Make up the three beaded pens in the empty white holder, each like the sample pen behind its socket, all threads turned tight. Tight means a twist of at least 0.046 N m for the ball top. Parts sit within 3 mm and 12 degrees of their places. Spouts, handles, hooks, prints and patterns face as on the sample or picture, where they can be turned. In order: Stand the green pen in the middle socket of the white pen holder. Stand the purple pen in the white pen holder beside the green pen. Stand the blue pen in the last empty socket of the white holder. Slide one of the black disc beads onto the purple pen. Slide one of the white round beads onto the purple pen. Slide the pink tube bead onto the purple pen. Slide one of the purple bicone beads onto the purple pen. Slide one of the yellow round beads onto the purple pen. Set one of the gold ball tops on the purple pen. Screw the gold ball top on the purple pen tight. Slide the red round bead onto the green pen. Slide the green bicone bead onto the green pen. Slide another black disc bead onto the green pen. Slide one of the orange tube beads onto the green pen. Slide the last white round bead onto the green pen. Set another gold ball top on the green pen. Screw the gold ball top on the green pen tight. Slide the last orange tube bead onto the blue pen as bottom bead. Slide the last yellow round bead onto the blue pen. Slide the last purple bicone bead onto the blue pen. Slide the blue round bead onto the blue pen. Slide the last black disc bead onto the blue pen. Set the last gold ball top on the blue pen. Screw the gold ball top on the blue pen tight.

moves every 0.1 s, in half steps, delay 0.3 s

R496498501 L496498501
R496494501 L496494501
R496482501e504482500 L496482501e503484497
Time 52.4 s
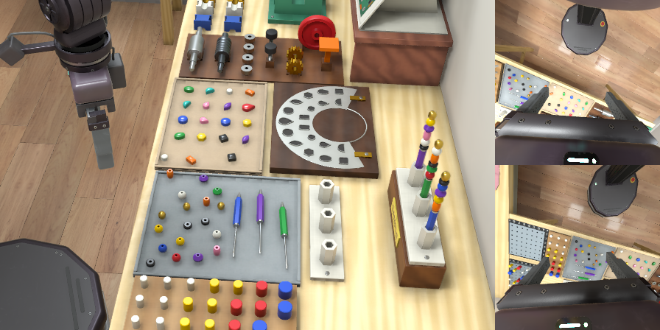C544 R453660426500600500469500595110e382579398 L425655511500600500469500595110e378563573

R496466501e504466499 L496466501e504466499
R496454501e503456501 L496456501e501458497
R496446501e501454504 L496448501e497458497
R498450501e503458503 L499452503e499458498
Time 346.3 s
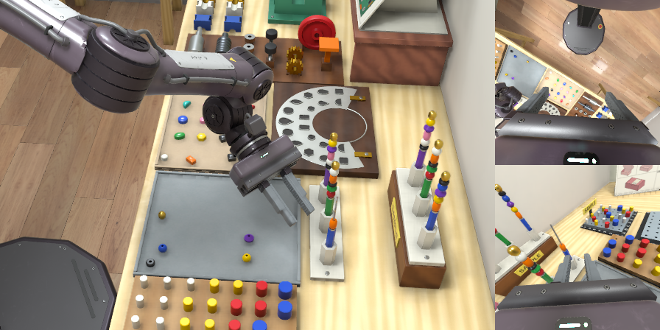C544 R526709433553549431416517448025e460631427 L431632524500600500457500590110e377539579

R480504494525526500500e507480503
R478508495525526500500e498492492
R479508497525526500500e497490486
R479508497527526502500e495492487
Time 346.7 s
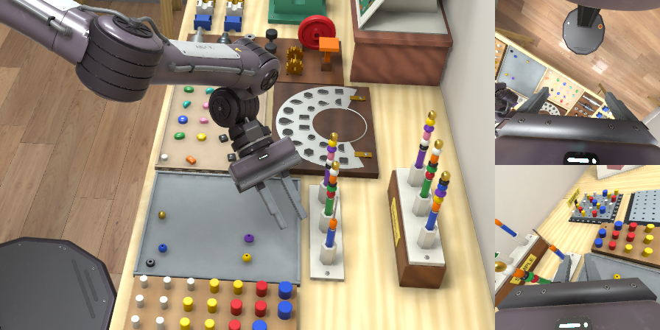C544 R523711432543560432410524463025e462626427 L431632524500600500457500590110e377539579

R481506496527526502500e492494483
R479508499525526500500e490498482
R479508499525526500500
R481508498527526500500
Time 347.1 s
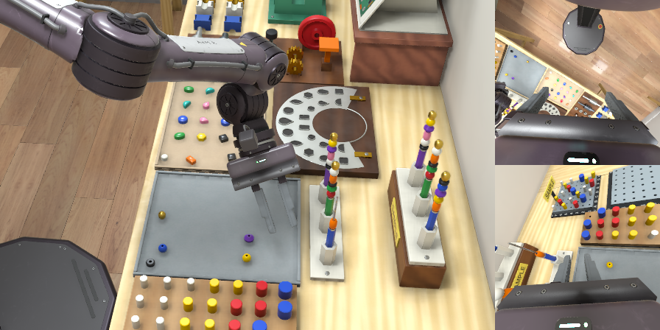C544 R519713431527575440404528491025e460624423 L431632524500600500457500590110e376539579

R481506498527526500500
R479506499525524502500
R480506501525524502500
R480508501527526500500
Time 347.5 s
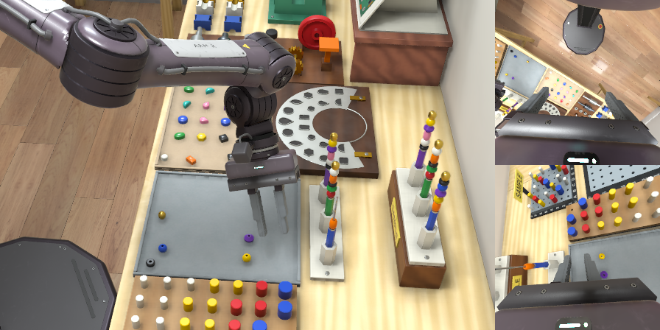C544 R515716430516586451405527516025e457623418 L431632524500600500457500590110e377539579

R481508498527526500500
R482508500527526500500
R482508500525526500500
R482510500525526500500
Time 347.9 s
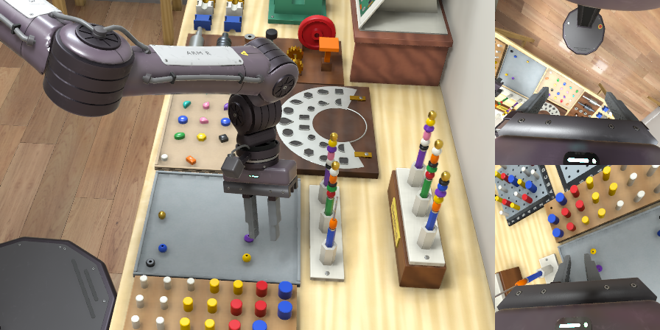C544 R511718430507594467410520539025e453621412 L431632524500600500457500590110e377539579

R482512500527526500500
R484514502527524500500
R486516501523522501500
R488518501517516502500
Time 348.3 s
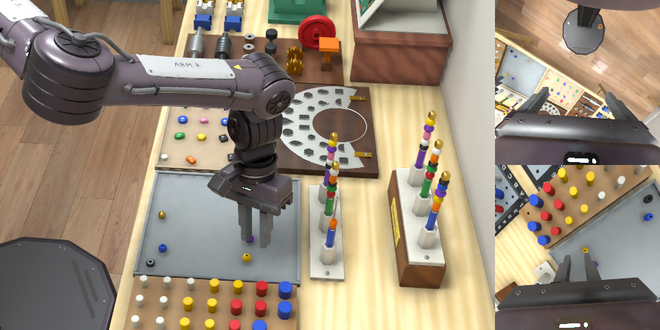C544 R508721430502599486421510560025e448620406 L431632524500600500457500590110e377539579

R492516500511510502500
hold
R496500501
hold
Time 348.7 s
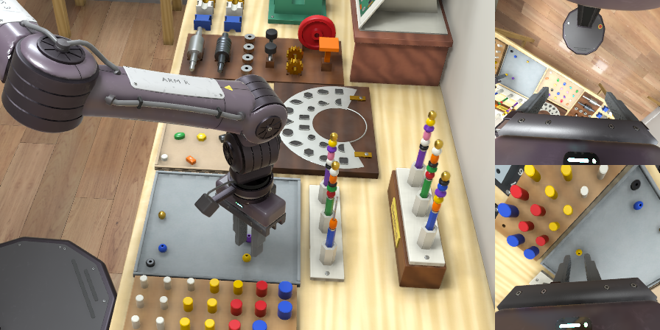C544 R506725430500600499428501570025e446620404 L431632524500600500457500590110e377539579

hold
hold
R496512501
R496524501
R495528503
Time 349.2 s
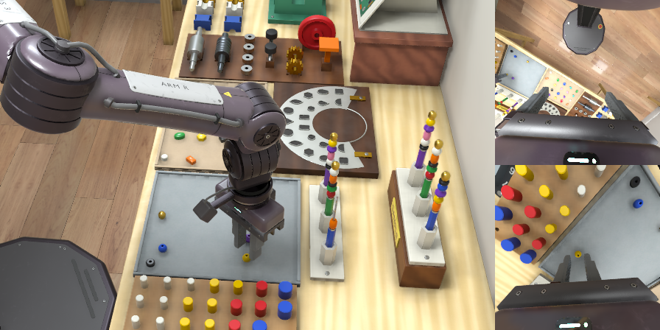C544 R505725430500600500429500570025e446620404 L431632524500600500457500590110e377539579

R497524503501500498500
R496514501
hold
hold
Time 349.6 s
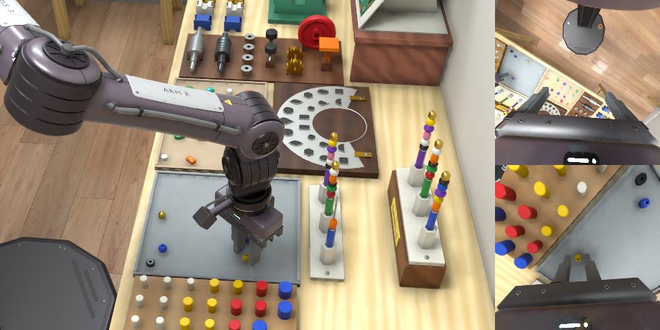C544 R505731430500600500429500570025e447622405 L431632524500600500457500590110e377539579

R498496500500500500484
hold
R499498502
hold
